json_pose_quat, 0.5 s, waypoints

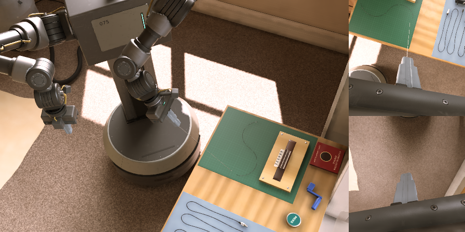R 420 -300 1035, 0 0 -100, 34 94 0, 0. L 523 66 1021, 32 38 -87, 76 -65 0, 0. Camera 1334 -68 2315, -54 9 -84, 31 95 -10
{"right": {"position": [0.420, -0.300, 1.035], "rotation": [0.001, -0.174, -0.985, 0.001], "gripper": 0.000}, "left": {"position": [0.523, 0.066, 1.021], "rotation": [0.110, -0.878, -0.402, -0.235], "gripper": 0.000}}

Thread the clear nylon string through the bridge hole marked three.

{"left": {"position": [0.520, 0.063, 1.025]}}
